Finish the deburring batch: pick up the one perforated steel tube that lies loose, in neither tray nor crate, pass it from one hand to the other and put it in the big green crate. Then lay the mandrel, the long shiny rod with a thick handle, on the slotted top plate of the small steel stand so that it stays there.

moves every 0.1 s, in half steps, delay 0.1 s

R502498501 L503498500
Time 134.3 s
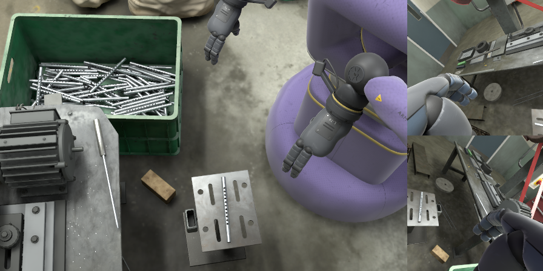C565 R519781442501600501438501422083t517489604i526592607m507592607e560713526 L554736351500600500563499578083t517511604i526408607m507408607e616684310

R502502501 L503502500e500522497
R502514501e505520494 L502516501e497560493
R503528500e511532488 L501532498e494592491
R501540498501500498500e509538487 L501542498501500498500e491608491
R502548501e509542484 L501552498e491614496
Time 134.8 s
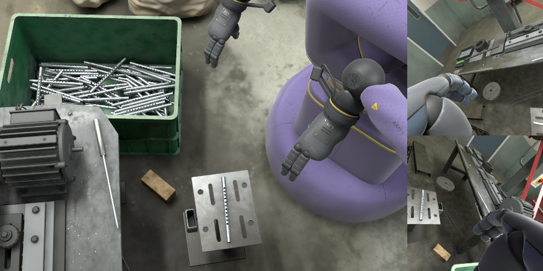C565 R519787442501600501438502422083t517489604i526592607m507592607e561717525 L553742351501600501563499578083t517511604i526408607m507408607e615696309

R502548501e512538487 L502550501e490602497
R502540501e513536485 L503540502e487586498
R502540501e513538485 L502538501e485576497
R502542501503500500500e503534485 L502538501e484558491
R502544501505500496500e492532487 L503536500e482538487
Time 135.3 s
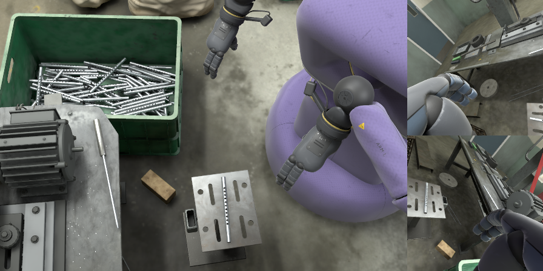C565 R519799443502600501438502422083t517489604i526592607m507592607e565727521 L553754351501600501563498578083t517511604i526408607m507408607e612722308

R502546501505500496500e488532486 L502536501e482526484
R503542502505500496500e488528489 L503534502e482522484
R503540502505500496500e488526489 L503532502e481518486
R503532502504500498500e490522490 L503526502499500502500e479518485
R502518501501500498500e493514493 L503512502e481514489
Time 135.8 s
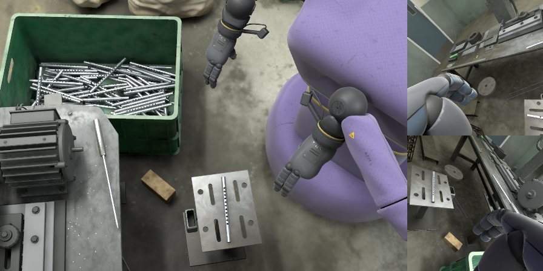C565 R519813443506600507438509422083t517489604i526592607m507592607e563734518 L553765351501600501563499578083t517511604i526408607m507408607e606730304

R502504501 Le492504494
hold
hold
hold
hold
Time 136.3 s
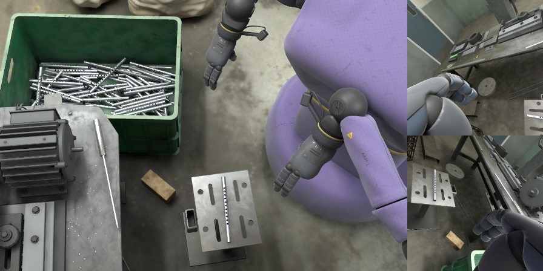C565 R519814443506600507438509422083t517489604i526592607m507592607e563735517 L554766351500600500563499578083t517511604i526408607m507408607e604732303

L492522504500508500500t500490501i500511500m500511500e502496497
L481548506500516500500t500489501i500512500m500512500e505504496
L471570506499522502500t500487501i500511500m500511500e506520499
L464586509499526502500t500488500i500511500m500511500e505532504
L462592512500530500500t500488500i500512500m500512500e504536508
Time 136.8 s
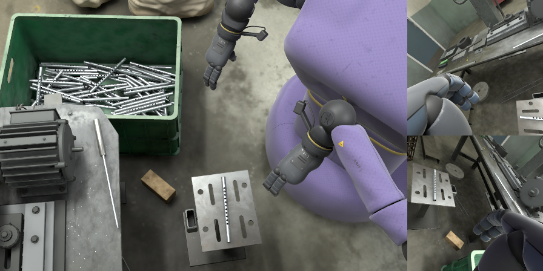C565 R519814443506600507438509422083t517489604i526592607m507592607e563735517 L548779353500600500573500569063t517498606i526420607m507420607e604733303

L462592512500530500500t500497500i500502500m500501500e505536511
L462592512502530501500t500489499i500507499m500504499e502536514
L462592512502530501500t500498500i500503500m500502500e498536516
L463590510499530502500t500488499i500511498m500506499e495536521
L463590510499530502500t500501500i500503500m500503500e494536525
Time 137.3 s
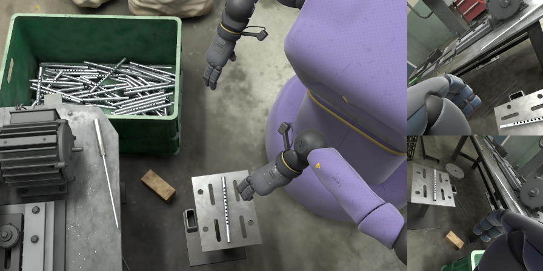C565 R519814443506600507438509422083t517489604i526592607m507592607e563735517 L537805356501600500589499546041t517487605i526430606m507430606e604743307

L462590512502530501500t500492499i500506499m500503500e495540531
L462590512502530501500t500504501i500499501m500499501e503560540
L462590512499530502500t500504500e512578548
L463590510499528502500e512578555
L469576509500524500500i500499500m500499500e509564556
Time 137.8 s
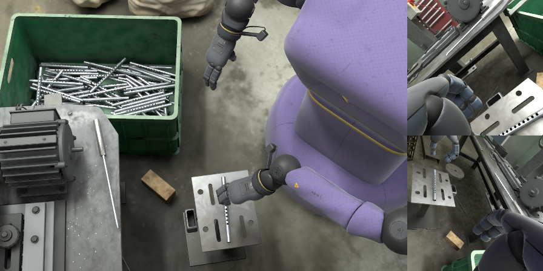C565 R519814443506600507438509422083t517489604i526592607m507592607e563735517 L526831359500600499598500519038t517486606i526433607m507433607e604757316

L475556507500518500500t500501500e505546551
L488530503502510501500e502524531
hold
hold
hold
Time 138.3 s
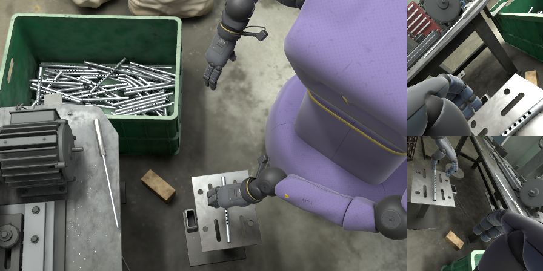C565 R519814443506600507438509422083t517489604i526592607m507592607e563735517 L521841360500600500600500507040t517488605i526432607m507432607e605767326

hold
hold
L503496500
L503494500
hold
L502496501
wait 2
L503514502t500495500i500505500m500505500e505514514
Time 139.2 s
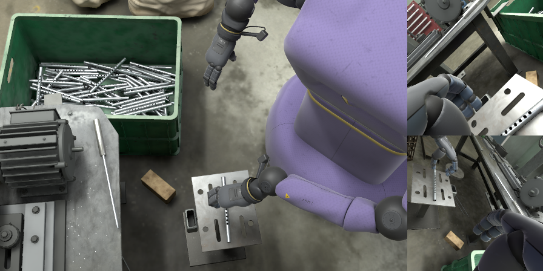C565 R519814443506600507438509422083t517489604i526592607m507592607e563735517 L522841360500600500600500507040t517488605i526432607m507432607e605767326

L508532503e512530528
L509548504t500495500i500505500m500505500e517538542
L508554503499502502500t500496500i500504500m500504500e515538551
L508550503t500498500m500501500e509530549
L506540502t501490498i500508498m500504499e499516539
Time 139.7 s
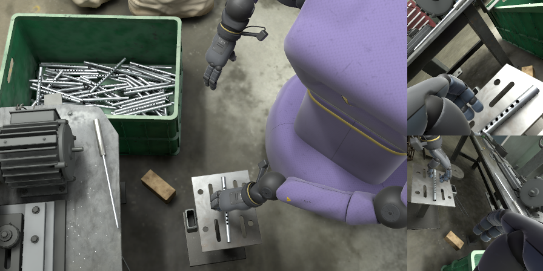C565 R519814443506600507438509422083t517489604i526592607m507592607e563735517 L523851361500600500600500507029t517482605i526438607m507438607e608774334

L503520500t500497499i500503499m500502499e495506521
Lt501490498i500508498m500504499e497502508
Lt499503501i500498501m500498501
hold
L502498501t499504501i500499501m500498501
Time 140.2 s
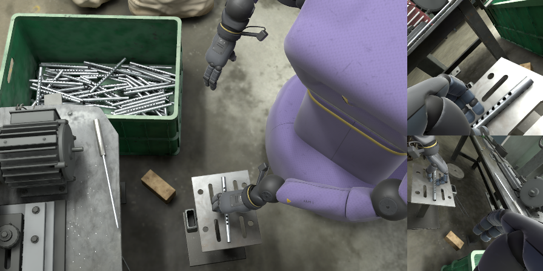C565 R519814443506600507438509422083t517489604i526592607m507592607e563735517 L523857361500600500600500507016t518475604i526443606m507443606e608776339

L502502501t500498500i500503500m500502500
L500506500t500500501i500501500m500501500
L500508500t500499500
L502508501
L502508501
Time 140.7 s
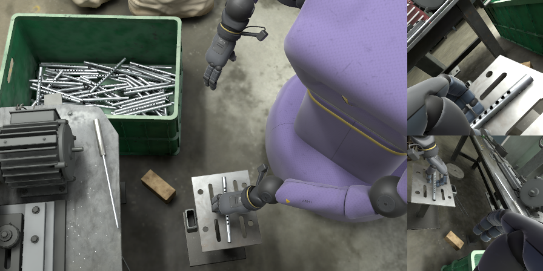C565 R519814443506600507438509422083t517489604i526592607m507592607e563735517 L523859361500600500600500507020t517478606i526442607m507442607e608777341

L503496500
hold
hold
hold
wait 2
L503496500t500496500i500505500m500505500
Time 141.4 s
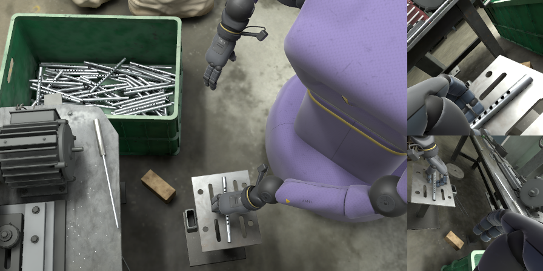C565 R519814443506600507438509422083t517489604i526592607m507592607e563735517 L523859361500600500600500507020t517477605i526442607m507442607e608777341

L503494500
Lt500496500i500505500m500505500
Lt500497500i500505500m500505500
Lt500497500i500505500m500505500
Lt500501500i500505500m500505500
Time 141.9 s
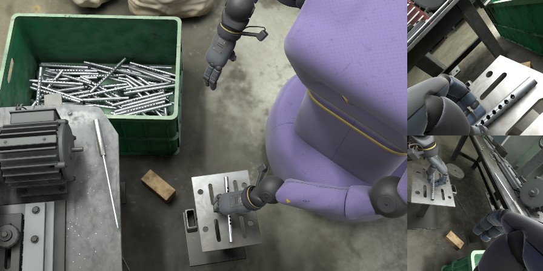C565 R519814443506600507438509422083t517489604i526592607m507592607e563735517 L523858361500600500600500507010t517473605i526448607m507448607e608777341

L503498502t500497499i500502499m500501499
L506498512499498502500t501487496i500507496m500503498
L511498523499494504500t503477492i500512494m500505497
L514498532500492507500t503474489i500516491m500508496
L517498535499490509500t502481493i500512494m500506497
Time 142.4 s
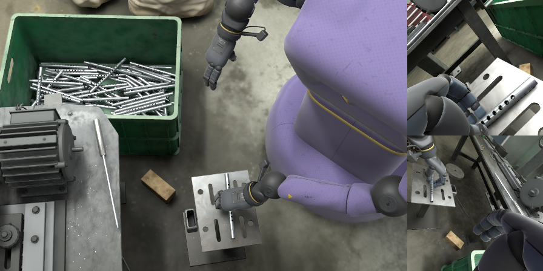C565 R519814443506600507438509422083t517489604i526592607m507592607e563735517 L524858364497600499600503510004t517470605i526450606m507450606e609778342

L518498533499490509500t501495498i500504498m500502499
L514500525499492509500t500503500i500499500m500499500
L509504514499496519500t500505500i500497500m500497500
L510506507497500528500t500503500i500498500m500498500
L508506503498502520500
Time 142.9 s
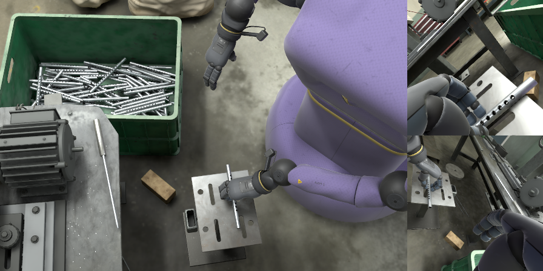C565 R519814443506600507438509422083t517489604i526592607m507592607e563735517 L527859370484599497597516516010t516474605i526448606m507448606e616784346

L504506501
hold
Lt501502501
Lt501500501i500503499m500501500
Lt502490497i500509496m500505498
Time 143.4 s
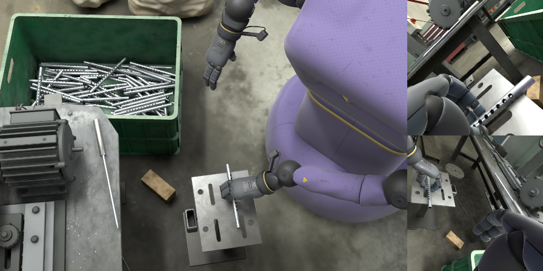C565 R519814443506600507438509422083t517489604i526592607m507592607e563735517 L527859370478598497596522515010t516473604i526447606m507447606e620786348

Lt503480493i500515493m500508497
L503502500t503477491i500517492m500509497
Lm500509497
Li500517492
Lt503478490
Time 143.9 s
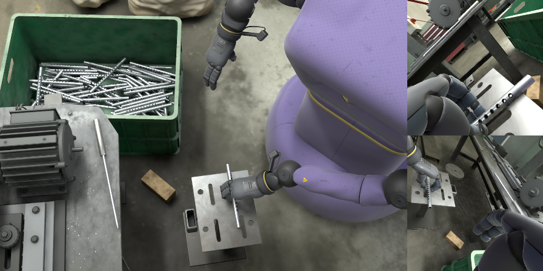C565 R519814443506600507438509422083t517489604i526592607m507592607e563735517 L527859370478597497596522515007t517471605i526449606m507449606e620786348

hold
hold
R498496479494502495500t500511501i500488500m500488500 L503496500
R494494454485506489500 L503490500
R491494434479508485500t500512501i500489500m500489500 L500474500e500496480
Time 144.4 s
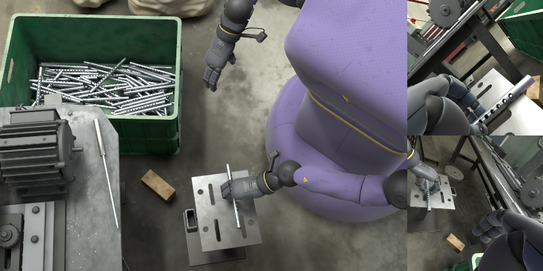C565 R519814440509600503437508423076t517495605i526586607m507586607e562737517 L527859370478598497596522515006t517470604i526449606m507448606e620786348

R490492421477510481500t500512500i500489500m500489500 L498454499e502494470
R491490417475510480500t500513500i500488500m500488500 L502430494503496502500e513494455
R494490416472510480500t500512500i500488500m500488500 L508414489509494501500
R496488418472510480500t500502500i500499500m500499500 L516414475517490500500
R496484420472510480500t501510499i500493499m500497499 L521426464524486500500
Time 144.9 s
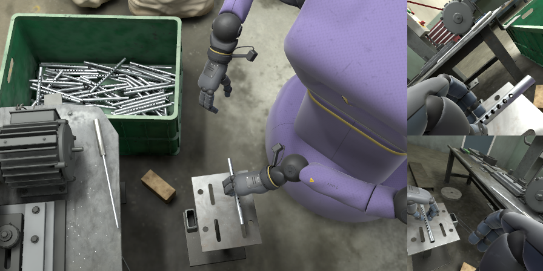C565 R517813419525595482432504427043t517511606i526570607m507570607e551752511 L528845369478597499596522518006t517470604i526449606m507449606e623785338

R500482421472510480500t500502500i500495500m500495500 L524444460526484502500
R505480422472510480500t500503500i500495500m500495500 L524460460528482503500
R508478424472510480500t500506499i500495499m500497499 L525470459529482501500e537494465
R510476425474510478500t501517497i500489497m500494499 L525476459529482501500e537492465
R514476423475510480500t500499500i500500501m500500501 L525478459529482501500
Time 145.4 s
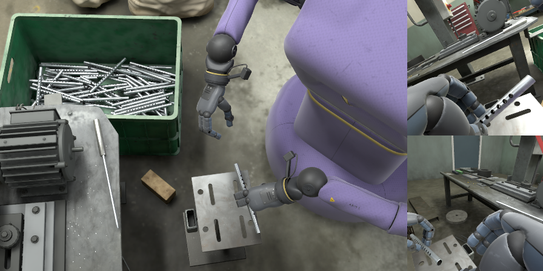C565 R518807395541579454425500434029t517519605i526563606m507563606e547767501 L534830358475594522591515539006t517470604i526449606m507449606e634784326

R519480420474510481500i500502501m500502501 L527478460529484501500
R525490414476510482500 L527478460528484503500
R530502415479508485500i500502500m500502500 L525480462528484503500t502478490
R531514431485506489500 L519482467524486500500
R527520453 L516484475519488501500
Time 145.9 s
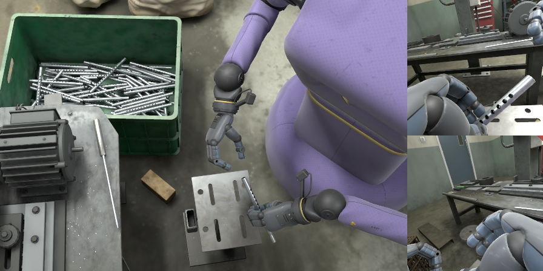C565 R525805371548559435420500441032t517517605i526564607m507564607e553783484 L541825347468585542583503556006t517470604i526449606m507449606e646782320

R516514475498500499500 L509490487
L505496496503498500500
hold
hold
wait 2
L499498502
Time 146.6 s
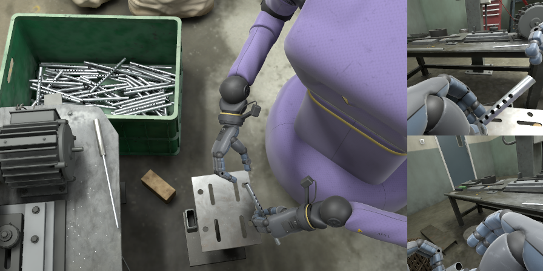C565 R528808366548557434419500441032t517516605i526564607m507564607e556786478 L543824345466582546581500559006t516470604i526449606m507449606e649781318

R502496504
hold
hold
hold
R510506490t500503500i500498500m500499500
R520518480t500509499i500494498m500496499
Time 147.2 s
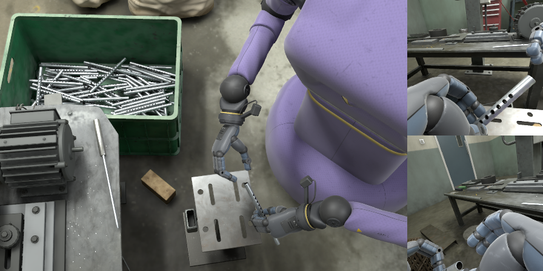C565 R528807367548557434419500441032t517516605i526564607m507564607e556786478 L542824345466582546581500559006t516470604i526449606m507449606e649781318

R523524475t500503500i500498500m500498500
R523524472t500509498i500493498m500496499e510510473
R520520475t500501500i500498500m500499500e498508479
R517514480t501508498i500493498m500497499e496508485
R508508489t500500501i500499500m500500501
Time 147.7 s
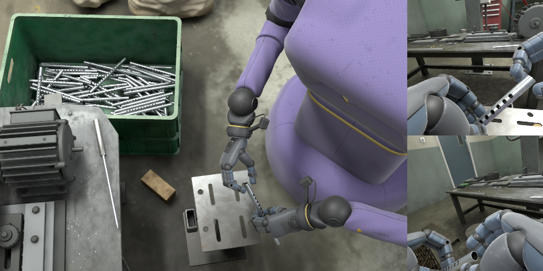C565 R533813360548557434419500441020t517524605i526559606m507559606e559788472 L542824345466582546581500559006t516470604i526449606m507449606e649781318

R502500497t500507499i500494499m500498500
Rt499495501i500502501m500502501
Rt499501501i500497501m500497501
Ri500497501m500497501
Ri500496500m500496500
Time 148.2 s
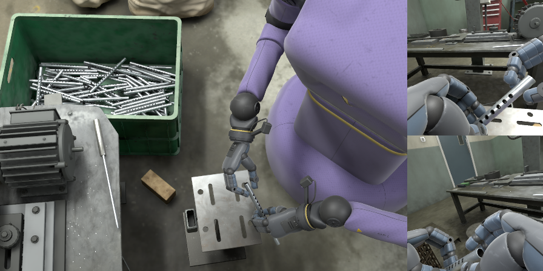C565 R535815358548557434419500441016t517526605i526557606m507557606e559789471 L542824345466582546581500559006t516470604i526449606m507449606e649781318

Rt500504500i500495500m500495500
Rt500504500i500495500m500495500
Rt500504500i500495500m500495500
Rt501500500i500499500m500499500
Rt501507498i500496498m500498499
Rt502515494i500491495m500496497
